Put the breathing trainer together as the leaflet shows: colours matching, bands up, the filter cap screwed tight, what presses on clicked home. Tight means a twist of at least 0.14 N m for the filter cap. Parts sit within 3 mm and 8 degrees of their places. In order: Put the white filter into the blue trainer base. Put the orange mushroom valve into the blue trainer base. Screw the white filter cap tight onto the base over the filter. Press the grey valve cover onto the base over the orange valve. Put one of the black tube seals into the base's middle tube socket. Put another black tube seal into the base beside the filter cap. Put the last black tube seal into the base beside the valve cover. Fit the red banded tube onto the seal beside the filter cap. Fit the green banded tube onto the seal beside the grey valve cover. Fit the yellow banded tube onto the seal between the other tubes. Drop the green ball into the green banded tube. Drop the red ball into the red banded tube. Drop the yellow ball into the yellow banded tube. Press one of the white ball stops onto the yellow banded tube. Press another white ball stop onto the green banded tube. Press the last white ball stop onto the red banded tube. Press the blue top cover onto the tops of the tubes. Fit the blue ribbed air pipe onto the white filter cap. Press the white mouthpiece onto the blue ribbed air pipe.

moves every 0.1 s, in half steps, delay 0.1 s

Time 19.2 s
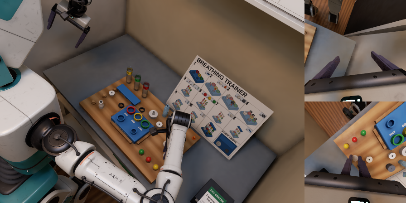C551 R551726365500600500502500600018e534658291 L430682475457589514413455521128e390602446

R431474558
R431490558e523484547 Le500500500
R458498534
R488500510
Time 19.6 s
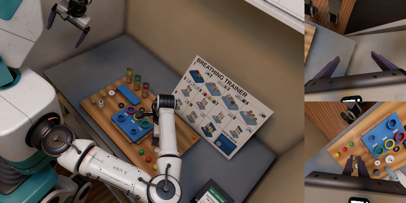C551 R540723375501600500501500600018e538655300 L430682475457589514413455521128e390602446

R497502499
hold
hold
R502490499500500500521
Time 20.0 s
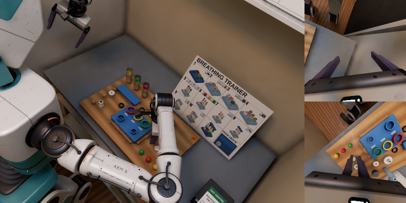C551 R540724375500600500501500600018e538655300 L430682475457589514413455521128e390602446

R506484498
R523494495
R539514490
R532540491
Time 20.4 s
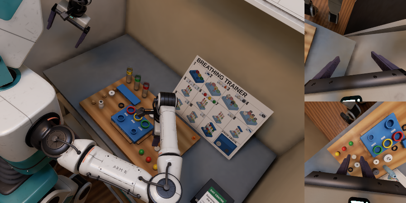C551 R546724373500600500501500600039e538655299 L430682475457589514413455521128e390602446

R517556496
R506548498
R502530499
R500514500
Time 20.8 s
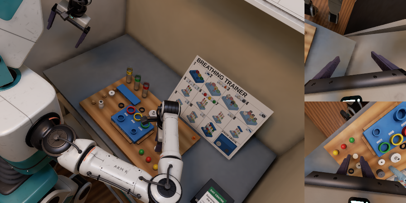C551 R547733373500600500501500600039e538657299 L430682475457589514413455521128e390602446

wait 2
R500500500
R500502500
R500512500
R501522502
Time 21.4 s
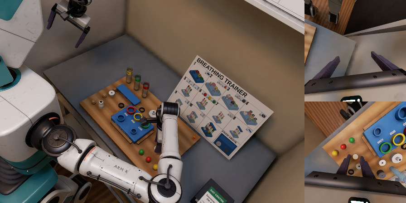C551 R547734373500600500501500600039e538657299 L430682475457589514413455521128e390602446

R501528502
R500526500
R500514500
R498504501
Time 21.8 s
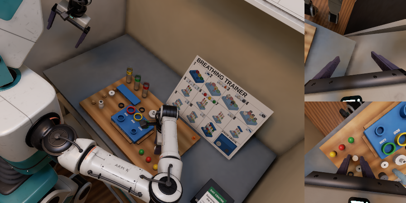C551 R547739373500600499501501600039e538658300 L430682475457589514413455521128e390602446

hold
R500500500500500500480
hold
hold
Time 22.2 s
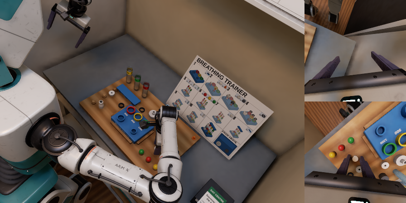C551 R547739373500600500501500600038e538658300 L430682475457589514413455521128e390602446

hold
hold
hold
R500498500
R500484500502500499494
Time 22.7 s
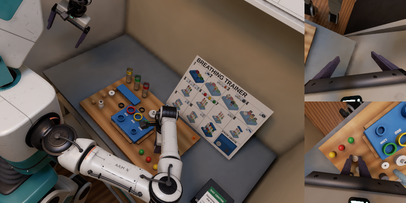C551 R547739373500600500501500600024e538658300 L430682475457589514413455521128e390602446

R497466502
R483442511
R467428523498500501500
R443444541
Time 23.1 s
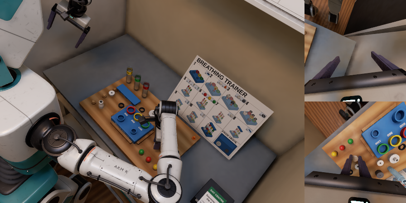C551 R542726377501600500502499600023e539656301 L430682475457589514413455521128e390602446

R424470556e519476556
R415486561
R414492562
R412498563
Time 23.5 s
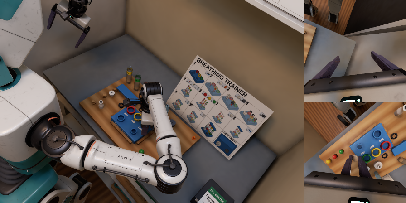C551 R523723390501600499501501600023e543651316 L430682475457589514413455521128e390602446

R412498563
R415500561e503484591
R421506555e496484588
R446514539
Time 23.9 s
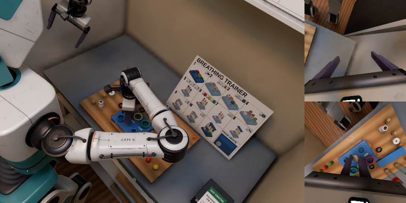C551 R506724403501600499501501600023e544648337 L430682475457589514413455521128e390602446

R472520520
R489514509
hold
hold
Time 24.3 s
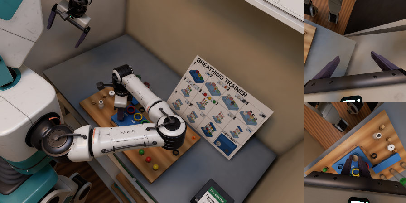C551 R503726405500600500501500600023e543649342 L430682475457589514413455521128e390602446

hold
R502510499
R501518502
R501518502
R500514500
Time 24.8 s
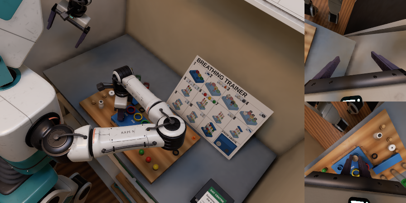C551 R503729405500600500501500600023e543650342 L430682475457589514413455521128e390602446

R500508500
hold
hold
R500500500500500500510
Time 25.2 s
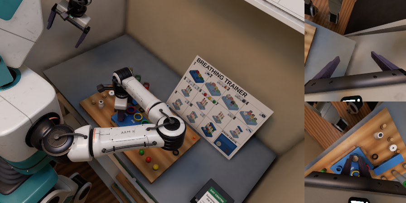C551 R503730405500600500501500600023e543650342 L430682475457589514413455521128e390602446

hold
hold
hold
hold
hold
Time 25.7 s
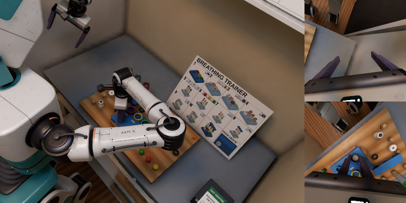C551 R503730405500600500501500600033e543650342 L430682475457589514413455521128e390602446

R502492499
R503478498
R521470496500500500492
R552468493
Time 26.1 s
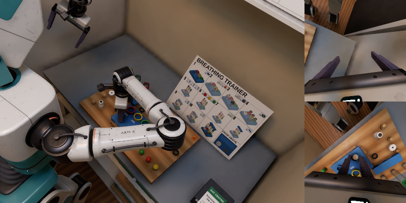C551 R505726404500600500501500600033e543649340 L430682475457589514413455521128e390602446

R580476487
R595492485
R601502483
R601506483e500504455
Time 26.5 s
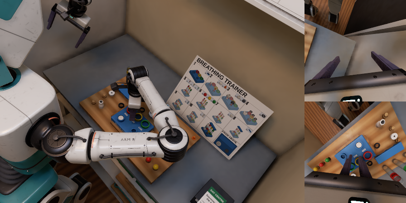C551 R522723402499600500501500600025e544650329 L430682475457589514413455521128e390602446

R601508483e498502468
R599508484e499504472
R599508484
R601506483
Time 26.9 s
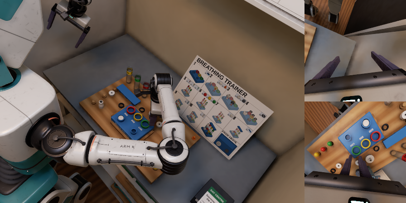C551 R547725398499600500501500600025e544651323 L430682475457589514413455521128e390602446

R601506483
R601508483
R599506484
R600506486
